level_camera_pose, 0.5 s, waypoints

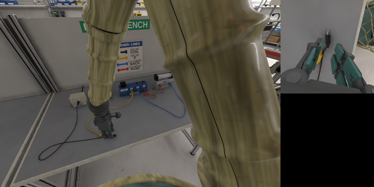R -180 557 333, 0 100 0, 8 0 -100, 31. Base. Camera 1428, 0 63 78, 100 0 0
R455639333500600500508500400031 B500500500

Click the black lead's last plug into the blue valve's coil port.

R455647334500600500508500400031
